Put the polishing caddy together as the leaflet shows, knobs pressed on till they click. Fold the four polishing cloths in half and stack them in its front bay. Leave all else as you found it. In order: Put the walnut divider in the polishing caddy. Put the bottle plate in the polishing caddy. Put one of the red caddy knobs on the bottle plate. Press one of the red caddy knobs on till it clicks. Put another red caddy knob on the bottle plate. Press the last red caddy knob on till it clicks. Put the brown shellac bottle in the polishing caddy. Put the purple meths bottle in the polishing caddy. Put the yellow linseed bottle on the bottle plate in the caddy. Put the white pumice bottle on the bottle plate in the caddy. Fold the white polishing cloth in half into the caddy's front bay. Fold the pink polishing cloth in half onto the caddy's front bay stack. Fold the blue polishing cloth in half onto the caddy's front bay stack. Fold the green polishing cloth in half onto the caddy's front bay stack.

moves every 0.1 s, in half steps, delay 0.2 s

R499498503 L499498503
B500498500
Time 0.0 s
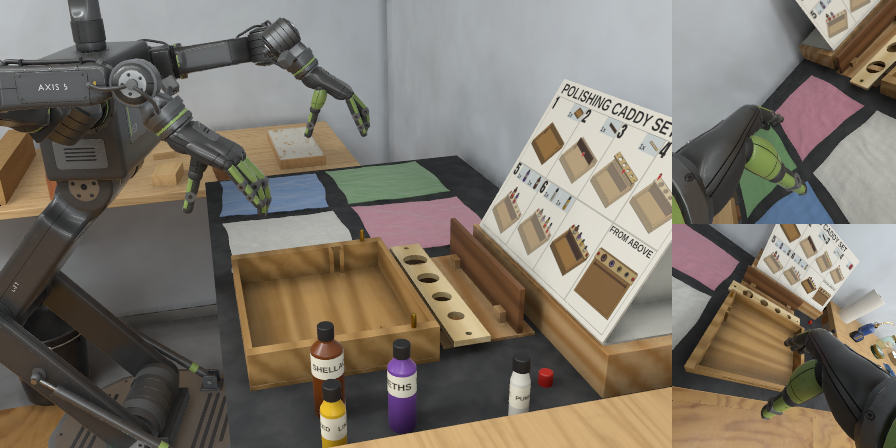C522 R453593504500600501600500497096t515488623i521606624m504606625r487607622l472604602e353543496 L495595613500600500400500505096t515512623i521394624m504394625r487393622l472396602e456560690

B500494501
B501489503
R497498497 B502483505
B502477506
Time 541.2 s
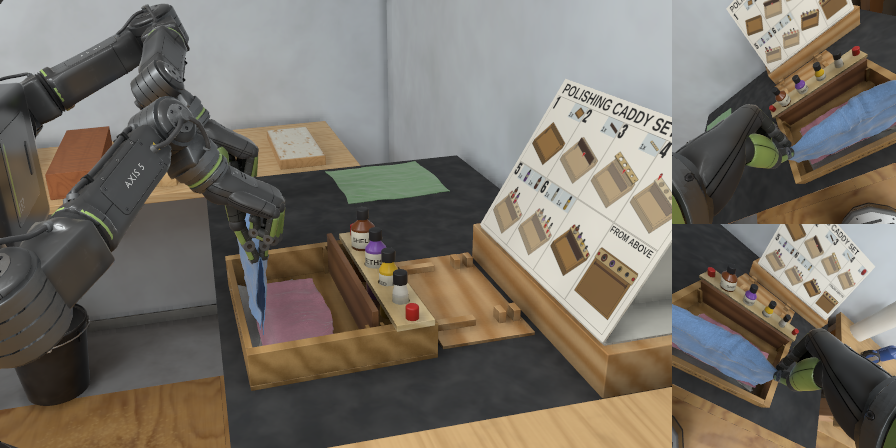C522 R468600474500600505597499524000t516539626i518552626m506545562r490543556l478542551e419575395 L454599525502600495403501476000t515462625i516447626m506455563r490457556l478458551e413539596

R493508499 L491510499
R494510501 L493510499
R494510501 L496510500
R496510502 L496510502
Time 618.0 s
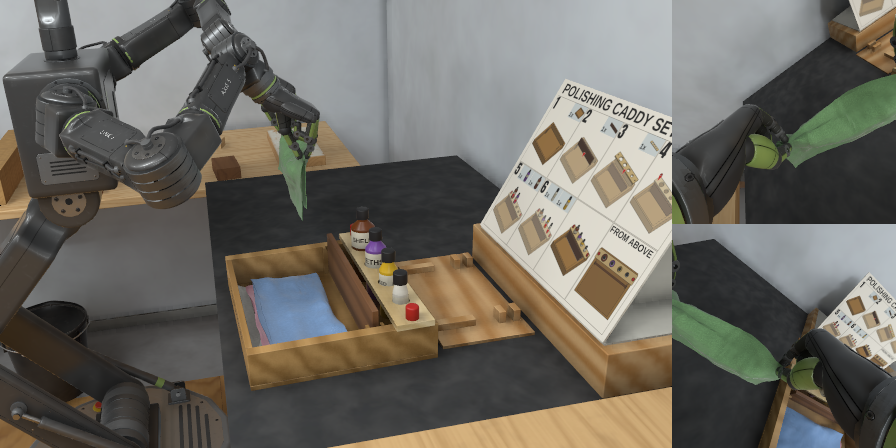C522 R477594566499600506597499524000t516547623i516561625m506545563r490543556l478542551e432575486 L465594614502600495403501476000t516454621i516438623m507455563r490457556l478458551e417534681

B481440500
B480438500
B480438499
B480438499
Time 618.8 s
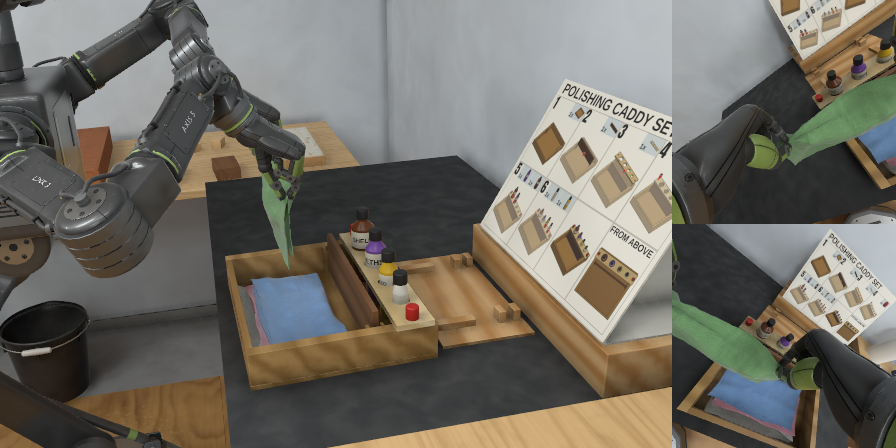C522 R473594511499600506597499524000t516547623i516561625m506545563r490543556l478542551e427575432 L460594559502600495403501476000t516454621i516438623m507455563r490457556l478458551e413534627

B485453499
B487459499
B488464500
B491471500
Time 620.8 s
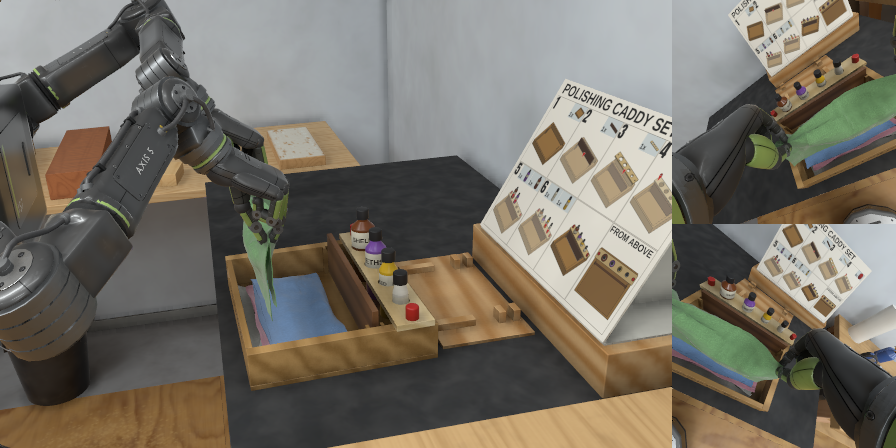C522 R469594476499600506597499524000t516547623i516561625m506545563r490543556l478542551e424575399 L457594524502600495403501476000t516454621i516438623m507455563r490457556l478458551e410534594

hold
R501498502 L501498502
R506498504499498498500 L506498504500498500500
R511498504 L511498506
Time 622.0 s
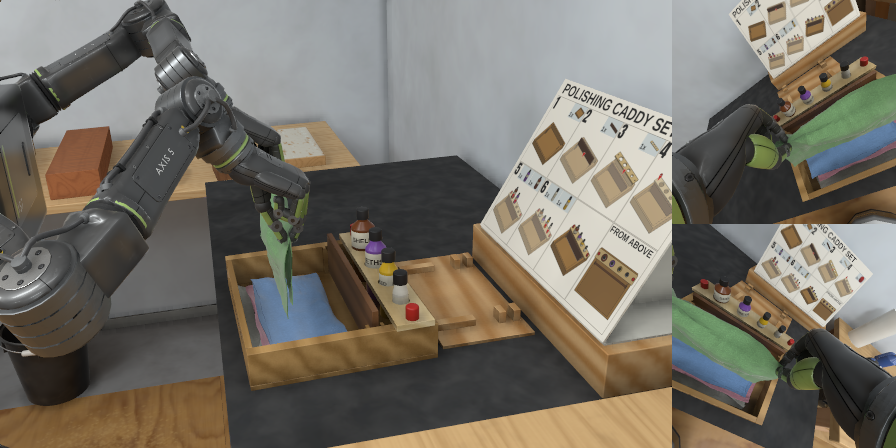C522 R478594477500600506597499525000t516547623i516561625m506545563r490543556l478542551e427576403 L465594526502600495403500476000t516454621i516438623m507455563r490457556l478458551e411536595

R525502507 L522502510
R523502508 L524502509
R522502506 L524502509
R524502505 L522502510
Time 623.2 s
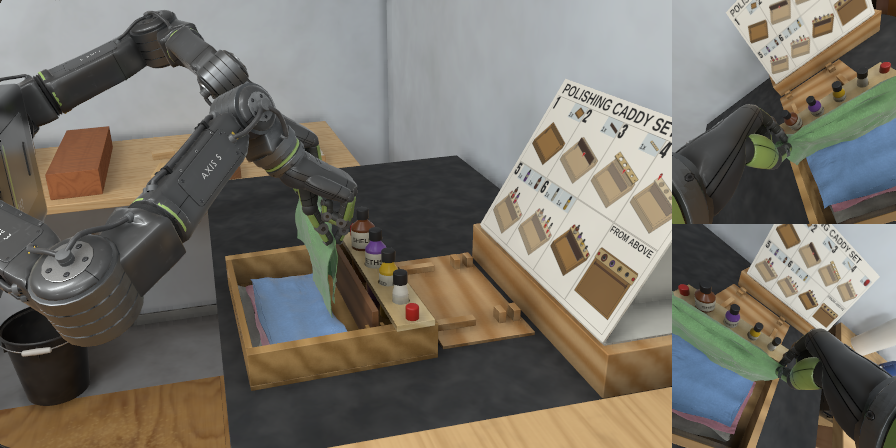C522 R493597480500600506597499525000t516547623i516561625m506545563r490543556l478542551e433578410 L480597531502600495403500476000t516454621i516438623m507455563r490457556l478458551e414541594

hold
hold
Li500504500
R498498501
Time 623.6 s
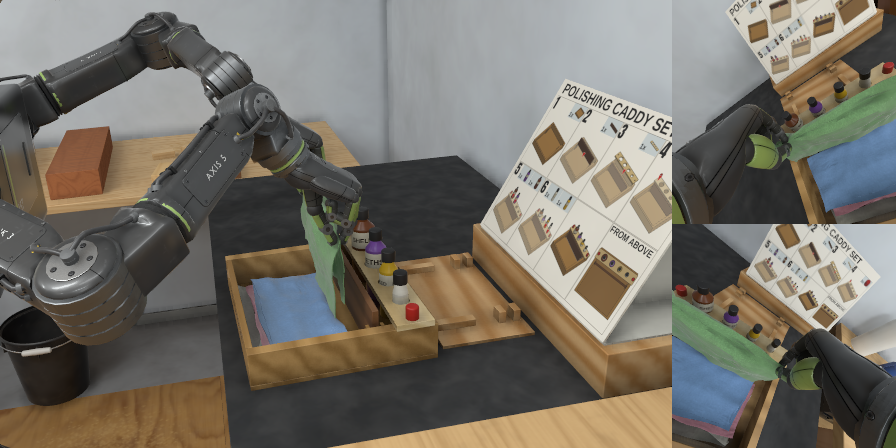C522 R494598481500600506597499525000t516547623i516561625m506545563r490543556l478542551e433578410 L481597531502600495403500476000t516454621i516438623m507455563r490457556l478458551e414542593

hold
L499498503t501496499i501504499
L500498504
L497498503t500496499
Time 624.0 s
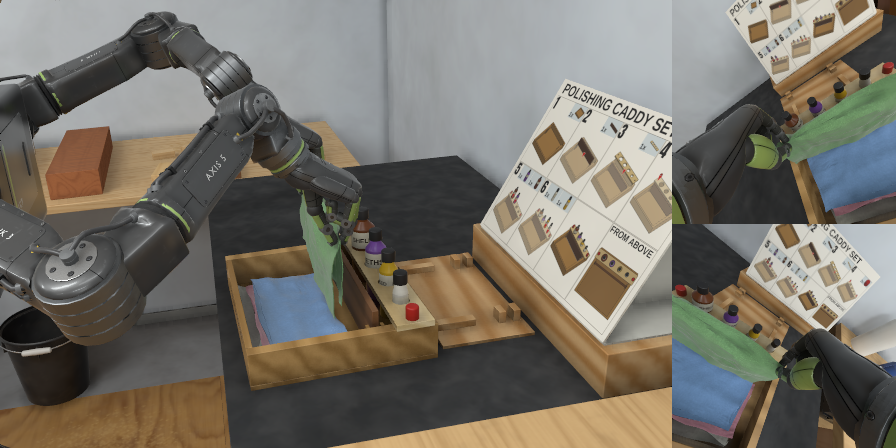C522 R494598480500600506597499525000t516547623i516561625m506545563r490543556l478542551e433578410 L481597531502600495403501476000t516454622i516439624m507455563r490457556l478458551e414542593

Lt500496499i500504499
hold
Lt500496499i500505499
hold
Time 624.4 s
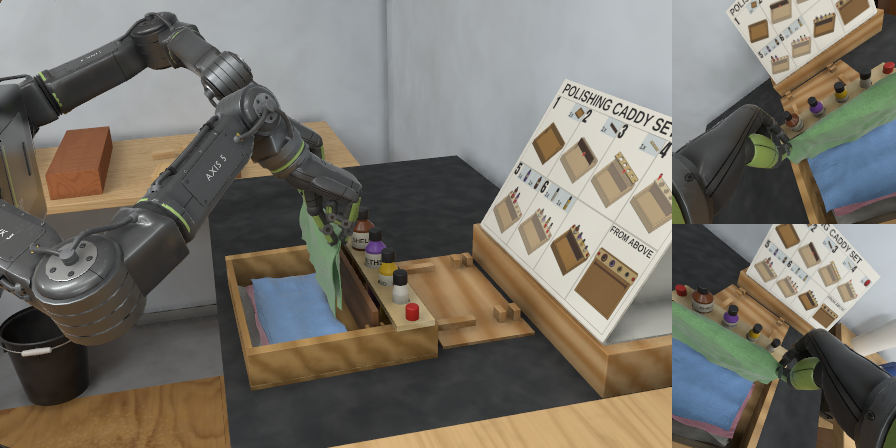C522 R494598481500600506597499525000t516547623i516561625m506545563r490543556l478542551e433578410 L481597532502600495403501476000t516454622i516439624m507455563r490457556l478458551e414542594

Lt500495498i501506498
hold
Lt500494498
hold
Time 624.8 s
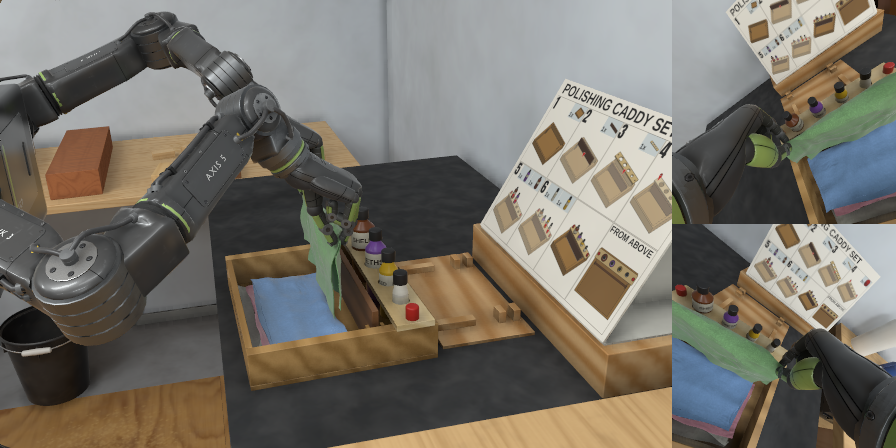C522 R494598481500600506597499525000t516547623i516561625m506545563r490543556l478542551e433578410 L481597532502600495403501476000t516453622i516439624m507455563r490457556l478458551e414542594

hold
hold
Li501507498
hold
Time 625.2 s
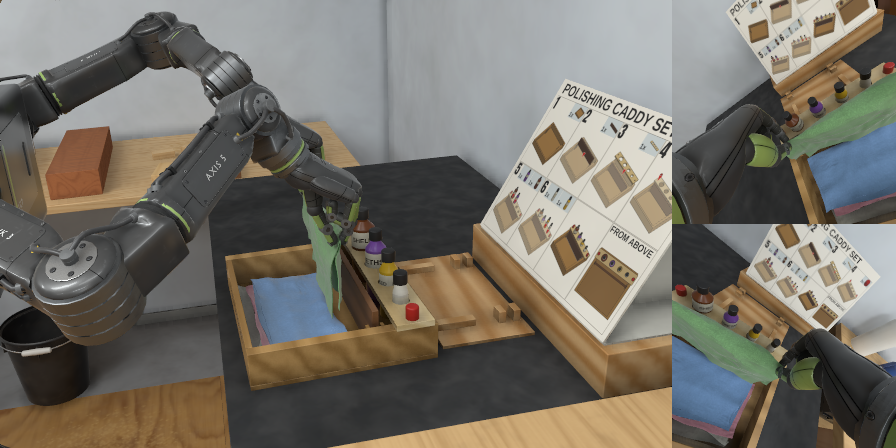C522 R494598481500600506597499525000t516547623i516561625m506545563r490543556l478542551e433578410 L481597532502600495403501476000t516453622i516438624m507455563r490457556l478458551e414542594

hold
hold
hold
hold
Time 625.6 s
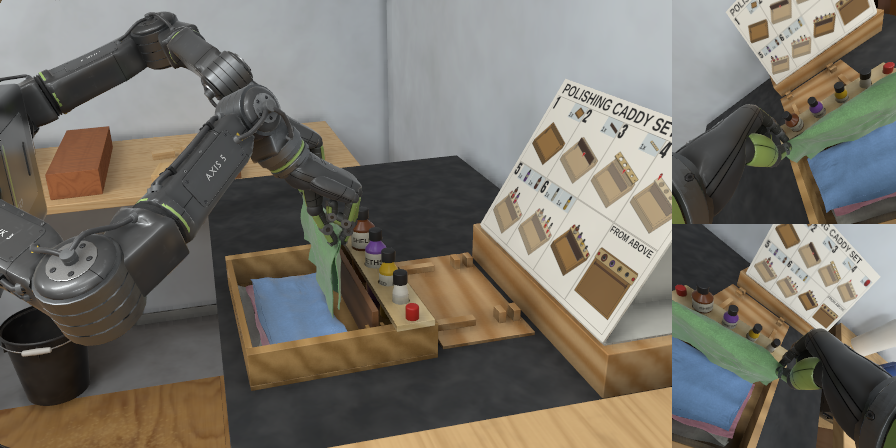C522 R494598481500600506597499525000t516547623i516561625m506545563r490543556l478542551e433578410 L481597532502600495403501476000t516453622i516438624m507455563r490457556l478458551e414542594

hold
hold
hold
hold
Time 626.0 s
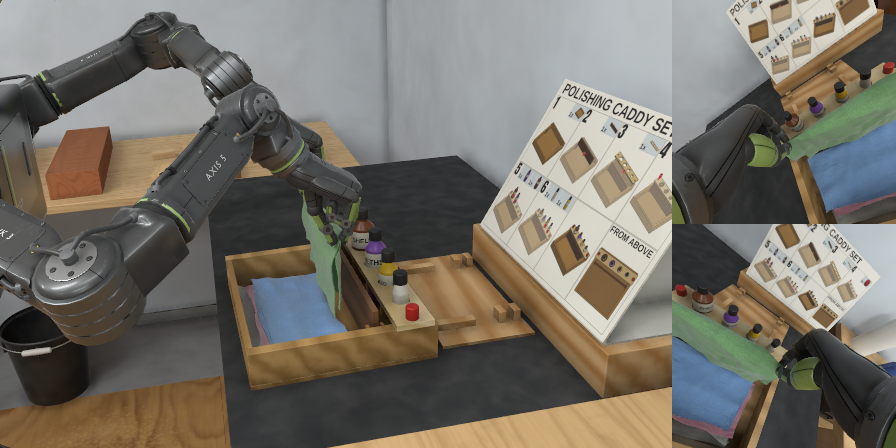C522 R494598481500600506597499525000t516547623i516561625m506545563r490543556l478542551e433578410 L481597532502600495403501476000t516453622i516438624m507455563r490457556l478458551e414542594

hold
hold
hold
hold
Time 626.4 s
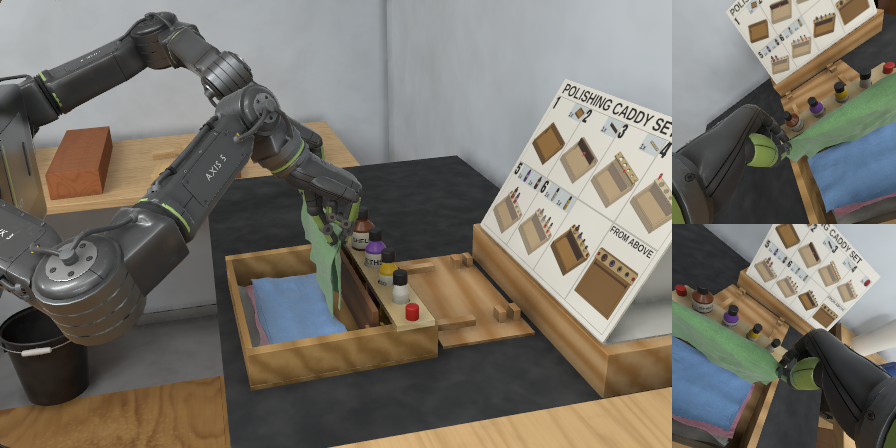C522 R494598481500600506597499525000t516547623i516561625m506545563r490543556l478542551e433578410 L481597532502600495403501476000t516453622i516438624m507455563r490457556l478458551e414542594

hold
R494496501 L494498501
R489496500 L489498500
R485498500 L487498499
R482498499 L484498498
R482498499 L481498497
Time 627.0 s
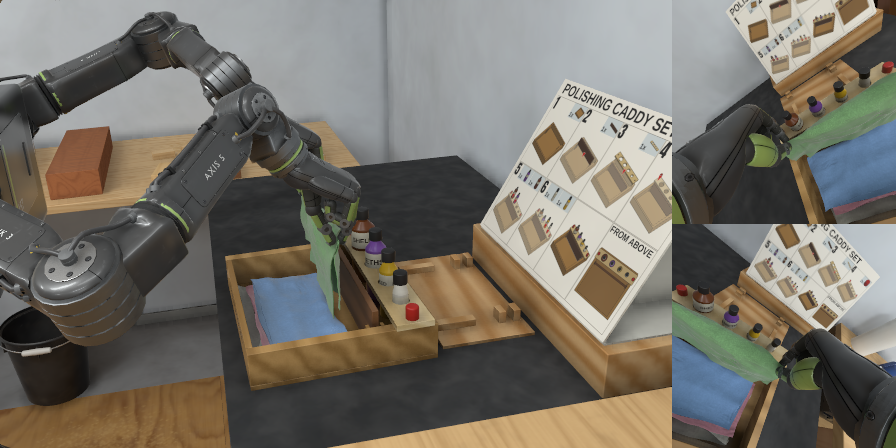C522 R493598480500600506597499525000t516547623i516561625m506545563r490543556l478542551e433578409 L480597531502600495403501476000t516453622i516438624m507455563r490457556l478458551e413541594

R482498499 L481498497
R480498498 L480498498
R477498497 L477498497
R475498498 L476498495
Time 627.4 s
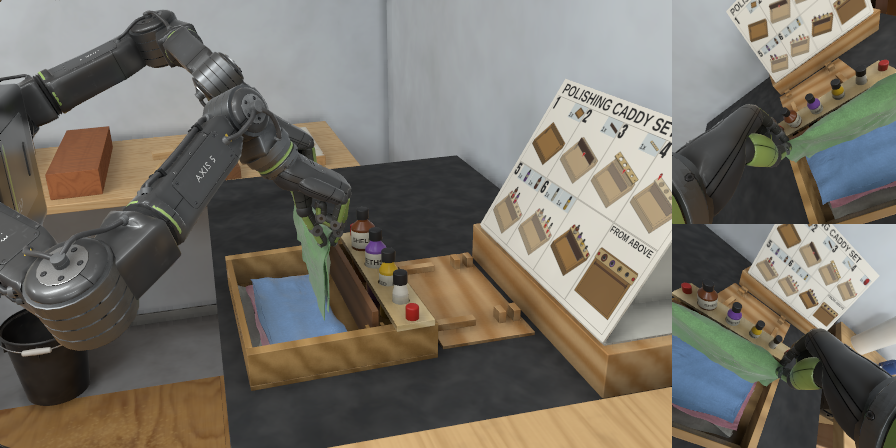C522 R489598480500600506597499525000t516547623i516561625m506545563r490543556l478542551e431578407 L477597530502600495403501476000t516453622i516438624m507455563r490457556l478458551e413541595

R475498498 L476498495
R475498498 L474498496
R473500498 L475500498
R473500498 L474500496
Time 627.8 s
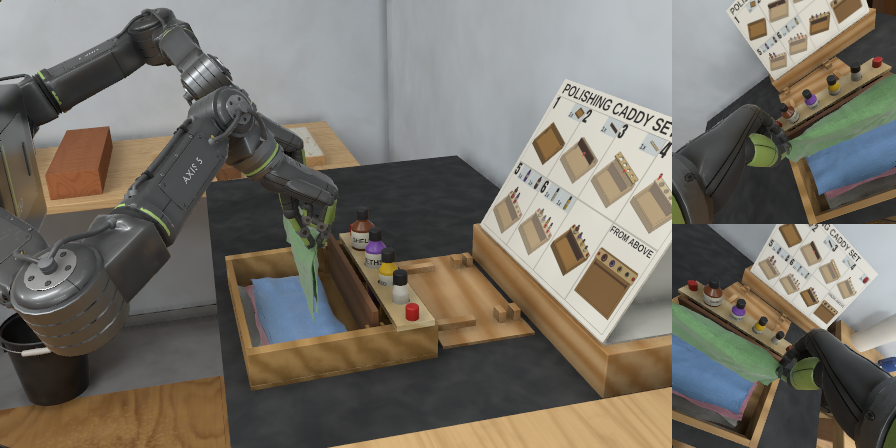C522 R485598479500600506597498525000t516547623i516561625m506545563r490543556l478542551e429578405 L472598529502600495403501476000t516453622i516438624m507455563r490457556l478458551e412540595

R475498498 L474500496
R474498496e492492491 L474500496
R474500496e490492487 L474500496e497492499
R474502496 L474502496
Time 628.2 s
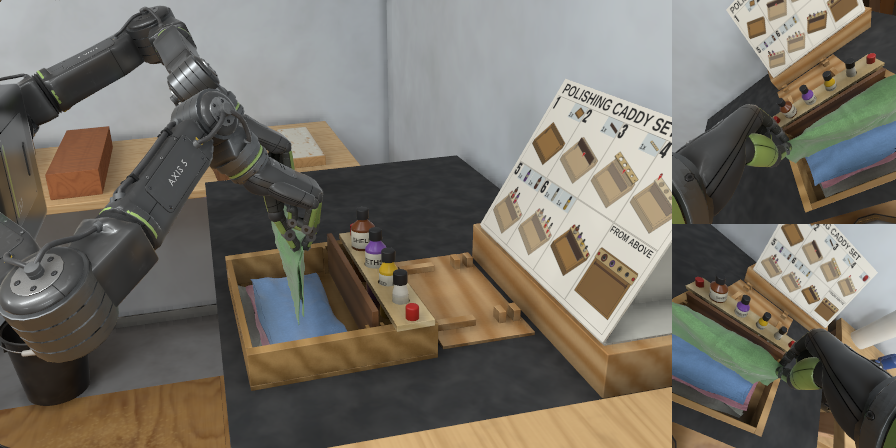C522 R479598478500600506597499525000t516547623i516561625m506545563r490543556l478542551e427578402 L467598528502600495403501476000t516453622i516438624m507455563r490457556l478458551e411539596

R475500498 L474500496
R475502498499500503500 L474504496
R475502498 L476502495
R477502497 L477502497
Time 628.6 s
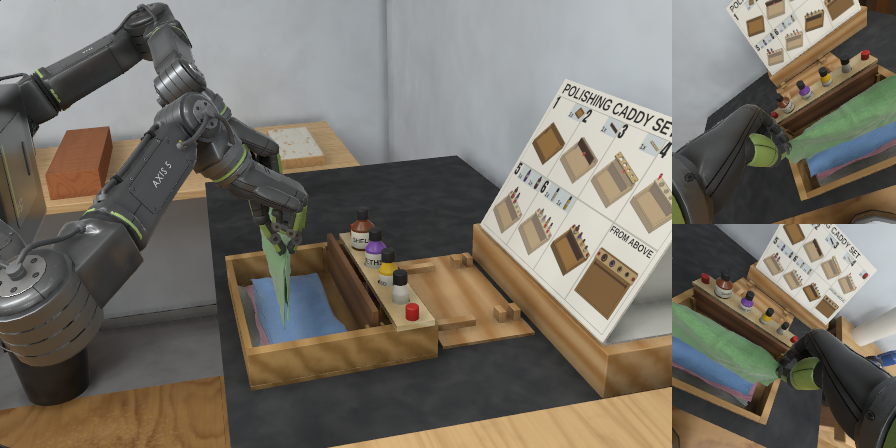C522 R474599477500600506597499525000t516547623i516561625m506545563r490543556l478542551e425577400 L462599527502600495403501476000t516453622i516438624m507455563r490457556l478458551e411538596

R479500496 L477500497
R480500498 L479500496
R480502498 L481502497
R482502499 L482502499
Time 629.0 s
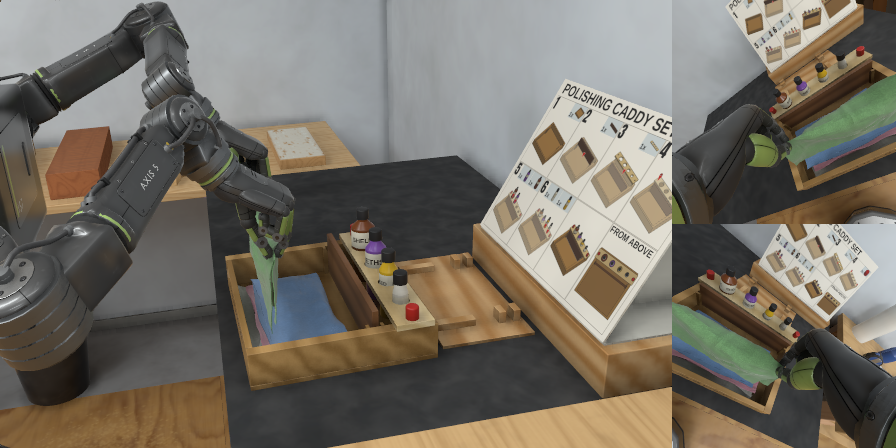C522 R470600476499600506597500525000t516547623i516561625m506545563r490543556l478542551e422577398 L457599526502600495403501476000t516453622i516438624m507455563r490457556l478458551e411537596

R484500498 L484500498
R487498499 L486500497
R488498498 L487500499
hold
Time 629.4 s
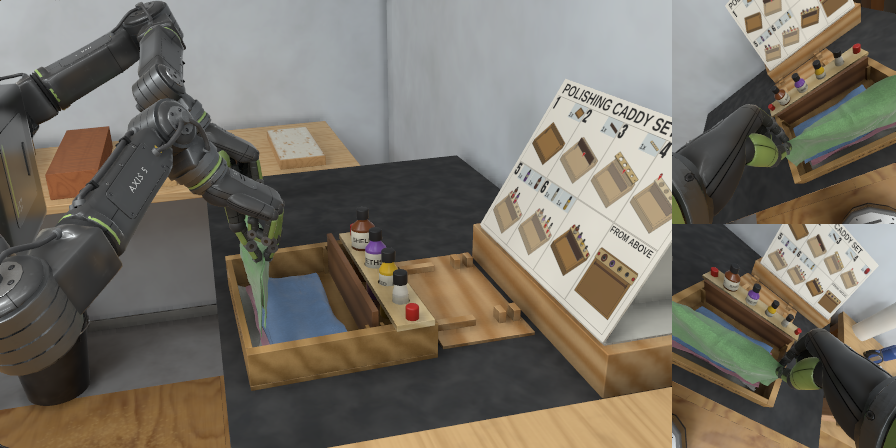C522 R467601475499600506597500525000t516547623i516561625m506545563r490543556l478542551e421577396 L454600525502600495403501476000t516453622i516438624m507455563r490457556l478458551e411537596

R496498502 L496498502
hold
R497498503499500498500
hold
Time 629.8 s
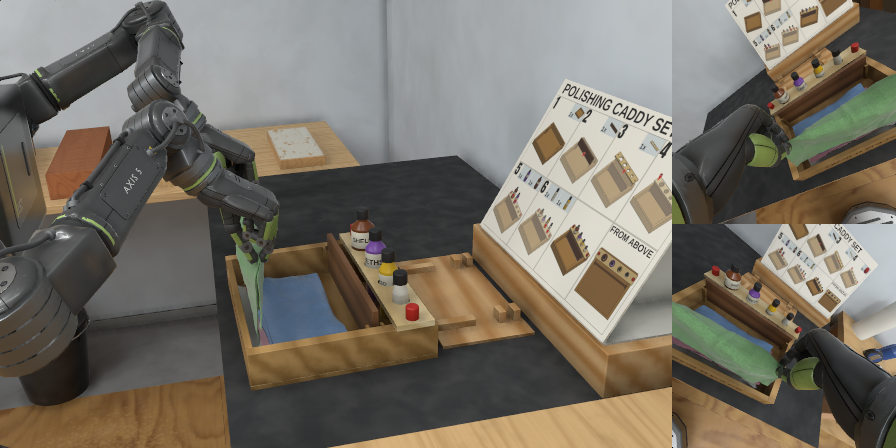C522 R466601475499600506597500525000t516547623i516561625m506545563r490543556l478542551e420577396 L453600525502600495403501476000t516453622i516438624m507455563r490457556l478458551e411537596

hold
R498498501
hold
hold
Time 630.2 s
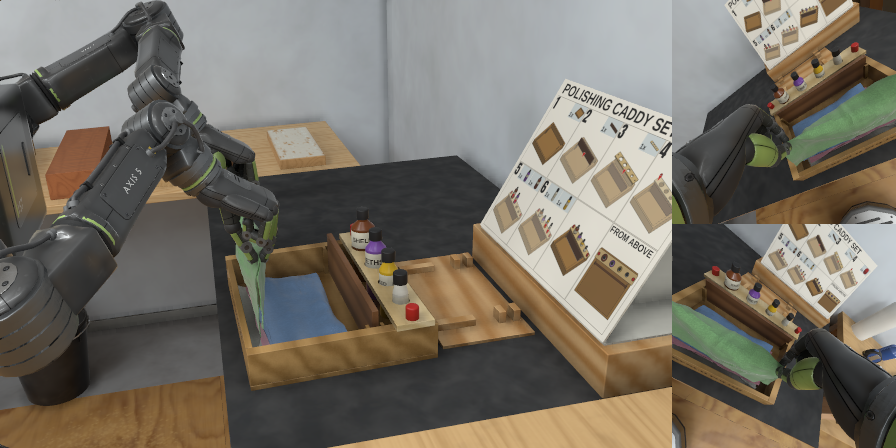C522 R466601475499600505597499525000t516547623i516561625m506545563r490543556l478542551e420577396 L453600525502600495403501476000t516453622i516438624m507455563r490457556l478458551e411537596

hold
hold
hold
hold
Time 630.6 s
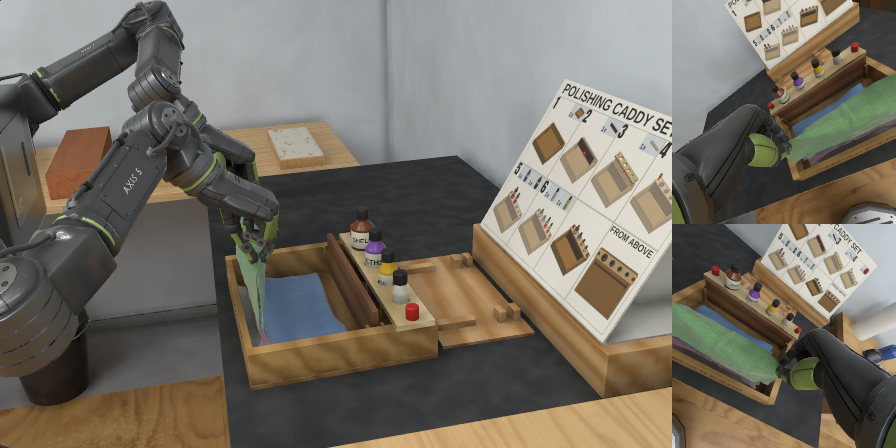C522 R466601475499600505597499525000t516547623i516561625m506545563r490543556l478542551e420577396 L453600525502600495403501476000t516453622i516438624m507455563r490457556l478458551e411537596

hold
R498500501 L498500501
R498502501 L498504501
R498506501 L498506501
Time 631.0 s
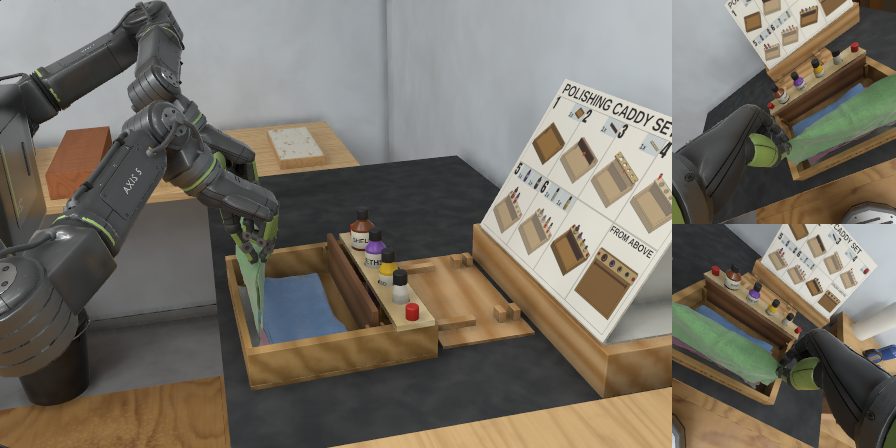C522 R466601475500600505597499525000t516547623i516561625m506545563r490543556l478542551e420577396 L453601525502600495403501476000t516453622i516438624m507455563r490457556l478458551e411537595

R496506502 L498506501
R496508502 L498508501
R498508501 L498510501
R500510500 L498510501
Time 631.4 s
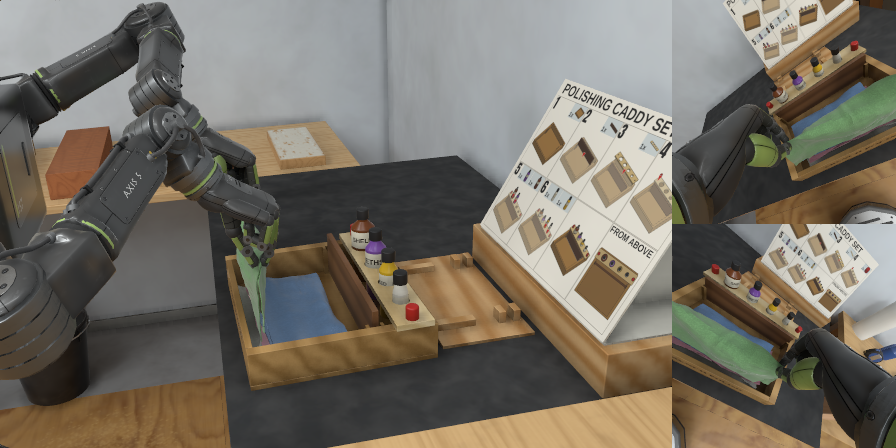C522 R466603475499600505597499525000t516547623i516561625m506545563r490543556l478542551e420578396 L453602525502600495403501476000t516453622i516438624m507455563r490457556l478458551e411538595

R501510502 L501512502
R501512502 L501514502
R503516501 L503516501
R504518500 L505516502
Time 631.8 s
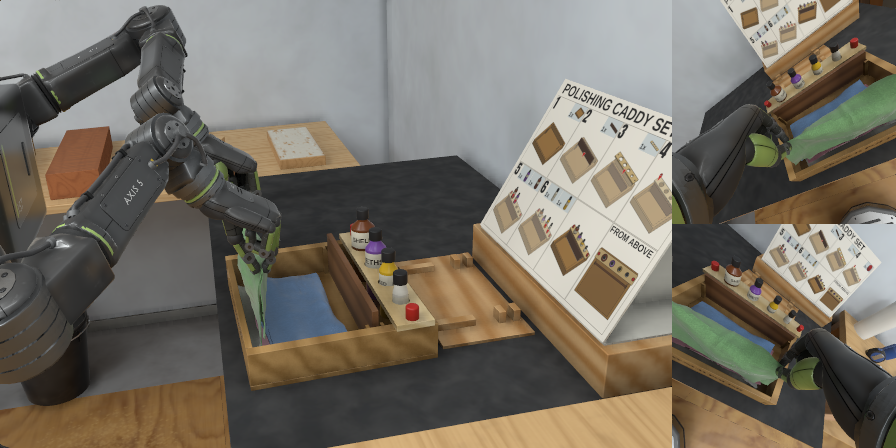C522 R466606475500600506597499525000t516547623i516561625m506545563r490543556l478542551e419579395 L454606525502600495403500476000t516453622i516438624m507455563r490457556l478458551e412539595

R507516501 L506516504
R511516504 L509516505
R511516506 L511516504
R515514504 L515516504
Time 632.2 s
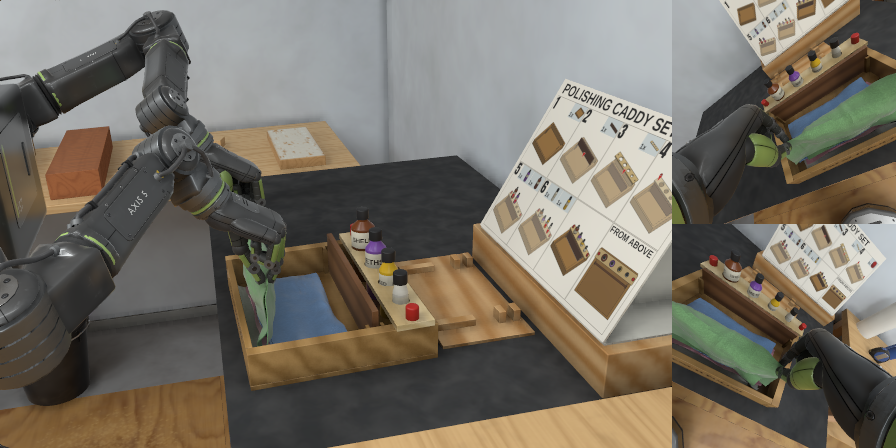C522 R468610475499600506597499525000t516547623i516561625m506545563r490543556l478542551e419580396 L456609525502600495403501475000t516453622i516438624m507455563r490457556l478458551e413542595

R516514506 L518514506
R520514507 L521514508
R523512508 L521514508
R523512508 L524514509
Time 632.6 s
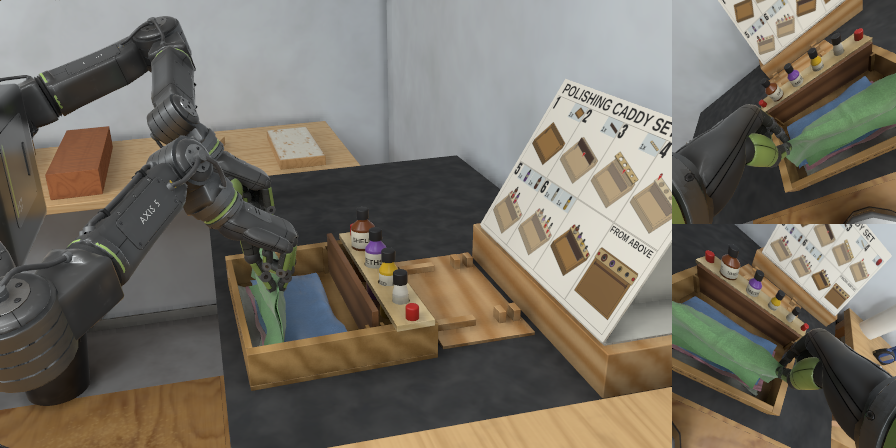C522 R472613476499600505597499525000t516547623i516561625m506545563r490543556l478542551e421582397 L460613526502600495403500476000t516453622i516438624m507455563r490457556l478458551e414545595

R524514509 L525514509
R525516509 L525514509499500498500
R527516508 L525516509
R525518507501502497500 L524518509501500497500
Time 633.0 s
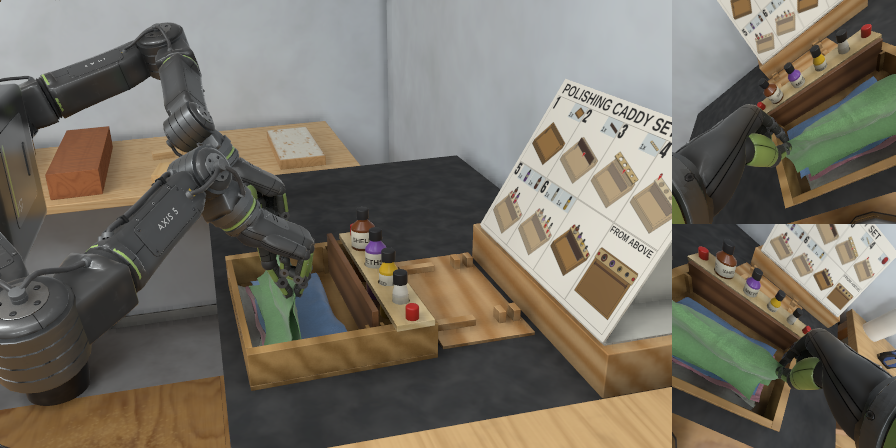C522 R478617477499600506597499525000t516547623i516561625m506545563r490543556l478542551e423584400 L466617527502600494403501476000t516453622i516438624m507455563r490457556l478458551e415548595

R525518507 L523518508
R523518508500500496500 L523518508500500496500
R522518506 L523520508500500496500
R518520507500500496500e505504507 L521522508500500496500
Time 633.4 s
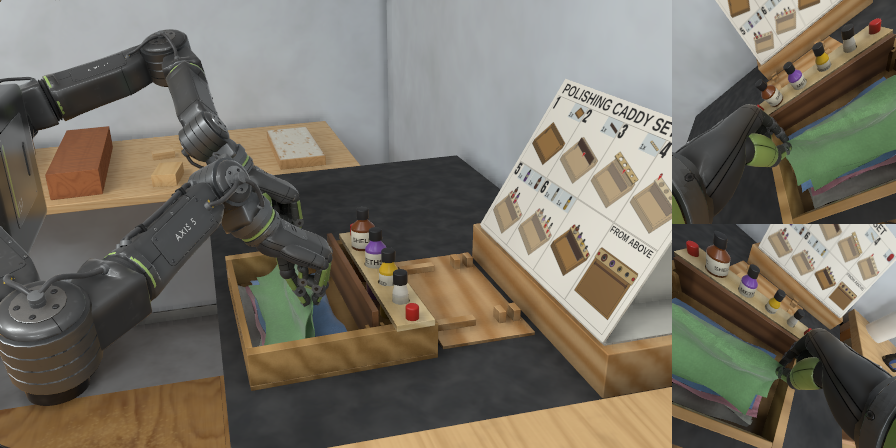C522 R484621479501600506597498524000t516547623i516561625m506545563r490543556l478542551e425587402 L471621529504600495403502476000t516453622i516438624m507455563r490457556l478458551e417551594

R518520507502500495500 L518520507500500496500
R516518506502500495500 L516518506502500495500
R515518504501500493500 L513518505502500495500
R512518503 L512516503501500493500
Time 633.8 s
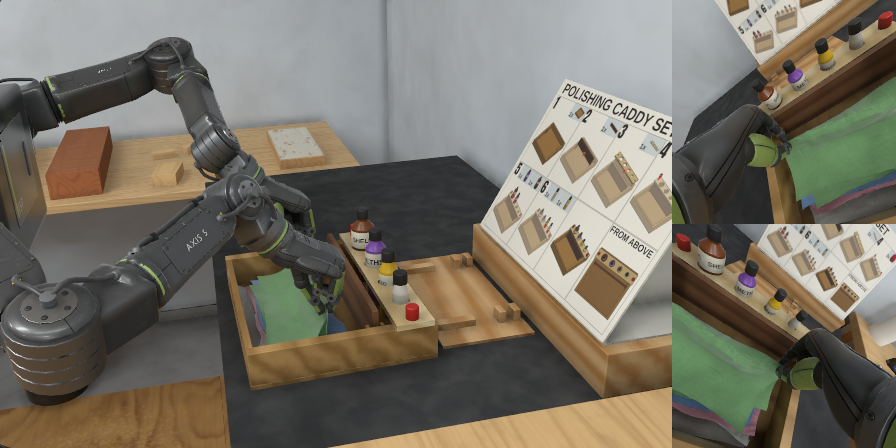C522 R489626480504600507597495524000t516547623i516561625m506545563r490543556l478542551e425588404 L476626530507600496403505476000t516453622i516438624m507455563r490457556l478458551e418554593

R511516504500500496500 L511516504501500493500
R509514505501500493500 L509514505500500496500
R508512503 L507512506500500496500
R505510502500500496500 L506510504500500496500
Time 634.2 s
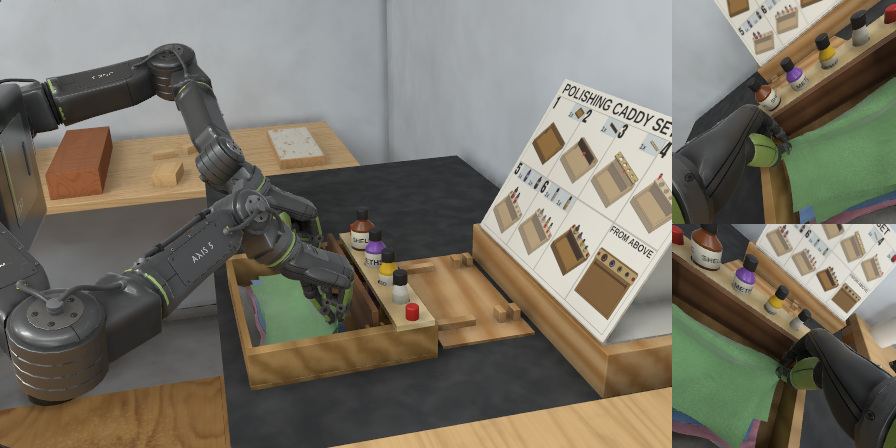C522 R492630481508599508597490524000t516547623i516561625m506545563r490543556l478542551e425591404 L479630531510599497403509476000t516453622i516438624m507455563r490457556l478458551e419557592

R503508503 L503510503500500496500
R503506503501500497500 L503508503
R503506503501500497500 L501506502501500497500
R501504502501500497500 L501504502
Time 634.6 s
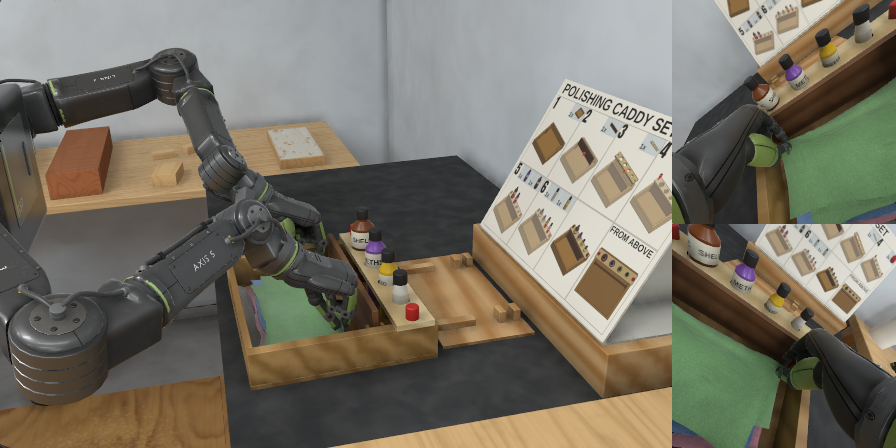C522 R493633481510599508596488524000t516547623i516561625m506545563r490543556l478542551e425592405 L481632531513599497404512476000t516453622i516438624m507455563r490457556l478458551e419559592

R501504502 L501504502
R501502502501500497500 L501504502499500498500
R499502503 L499502503
R498500501499500498500
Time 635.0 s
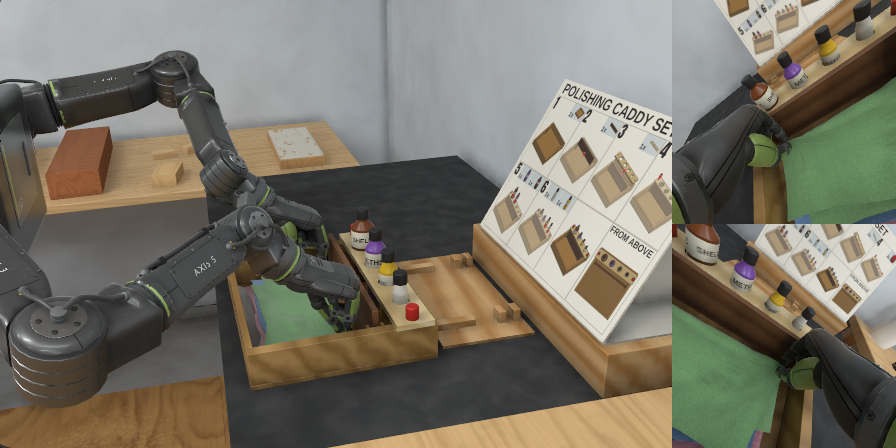C522 R494634481511599509596487524000t516547623i516561625m506545563r490543556l478542551e425593405 L482634531514599497404513476000t516453622i516438624m507455563r490457556l478458551e419560591

hold
L498498501
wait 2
R496494502 L496496502
R496492502 L496494500
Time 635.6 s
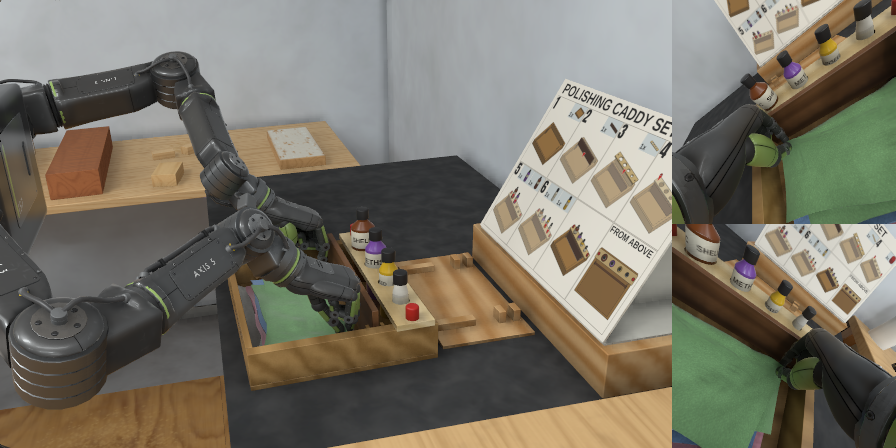C522 R494634481512599509596486524000t516547623i516561625m506545563r490543556l478542551e425593405 L482634531515599497404513476000t516453622i516438624m507455563r490457556l478458551e419560592

R496490502499500503500 L496490500
R494490501 L494490501501500502500
R494490502 L494490502
R494488501 L494490502499498503500
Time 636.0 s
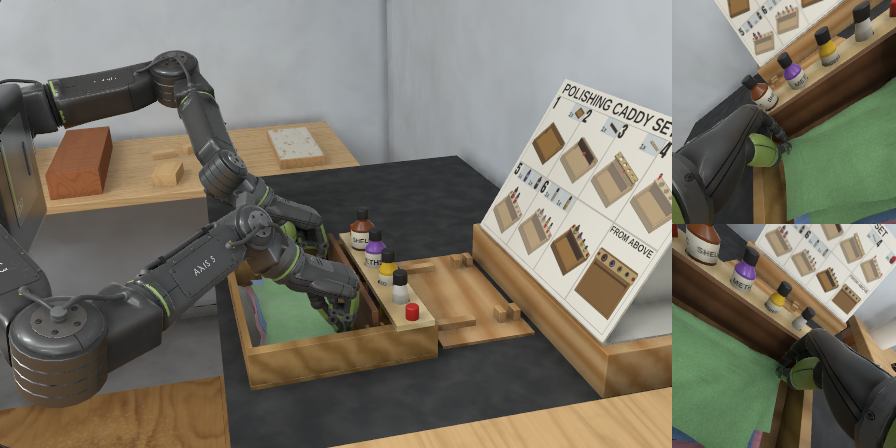C522 R494633481511599509596487525000t516547623i516561625m506545563r490543556l478542551e425592405 L481633531514599497404513476000t516453622i516438624m507455563r490457556l478458551e419559592

R494488501499500503500 L494488501
R494488501 L494486501499500503500
R493486503499500503500 L494486501
R492486501499500503500 L494486501499500503500
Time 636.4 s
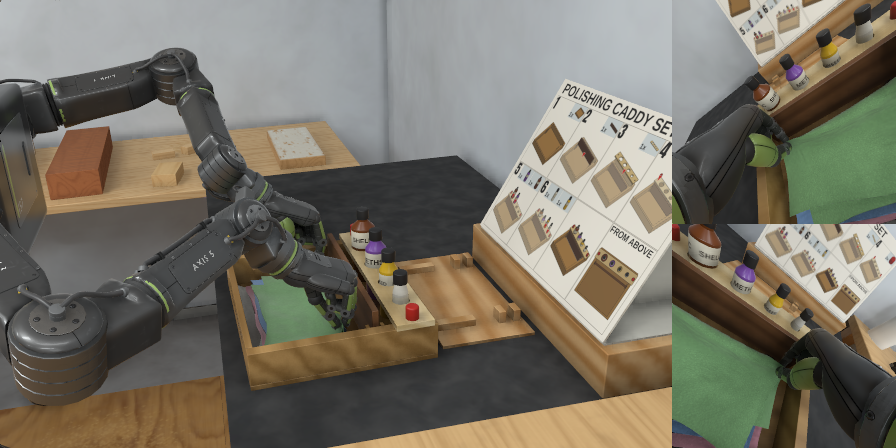C522 R493631481510599508596489525000t516547623i516561625m506545563r490543556l478542551e425592405 L480631531512599497404511475000t516453622i516438624m507455563r490457556l478458551e419558592

R492484501499500503500 L491486499499500503500
R491484499499500503500 L489484500499500503500
R489482500499500503500 L489482500499500503500
R487480501500500504500 L489480500499500503500
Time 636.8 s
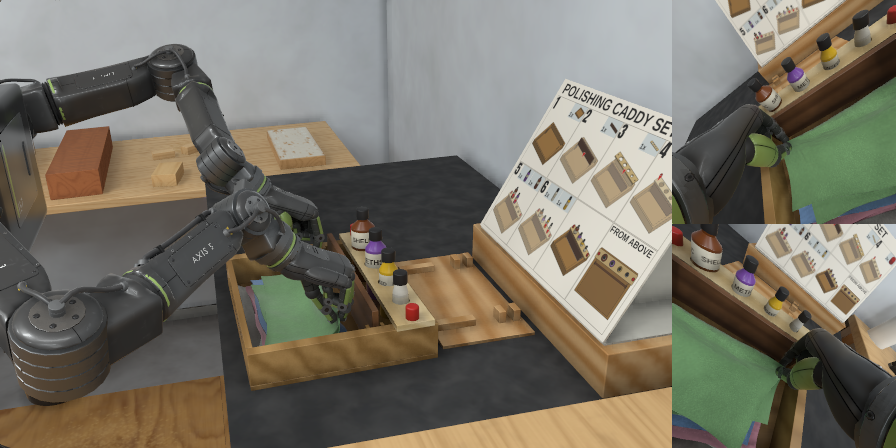C522 R491629481508599507597491524000t516547623i516561625m506545563r490543556l478542551e425590404 L479628531510599497404509475000t516453622i516438624m507455563r490457556l478458551e418556593

R487478501 L488480498500500504500
R487476499499500503500 L488478498500500504500
R485474500500500504500 L486474497499500503500
R485472500500500504500 L484472498499500503500e494476501
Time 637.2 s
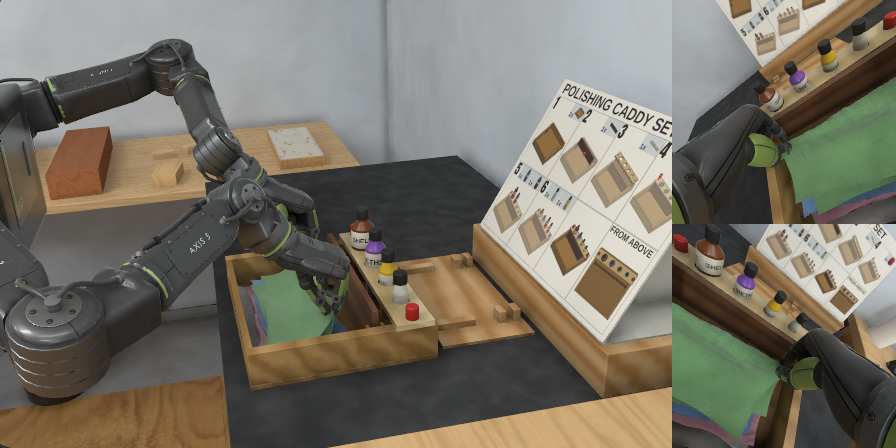C522 R489625481505600507597493525000t516547623i516561625m506545563r490543556l478542551e426589404 L477624530507600496403506475000t516453622i516438624m507455563r490457556l478458551e418554593

R485470500500500504500 L484470498498500505500
R482468499497500503500 L484468498
R482464499499500503500 L481466497499500503500
R481462497499500503500 L481464497499500503500
